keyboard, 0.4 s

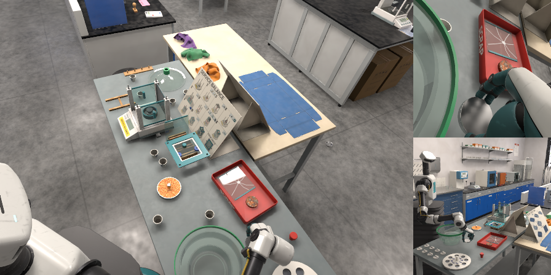R 248 1043 348, -2 100 -4, -16 4 99, 51, tips 15 11 124, 24 77 125, 6 76 125, -10 42 57, -22 42 51. Base. Camera 1123, 5 76 64, 100 -6 0

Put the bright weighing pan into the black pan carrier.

> d8 r55 w38 k1 e25 l2 x15
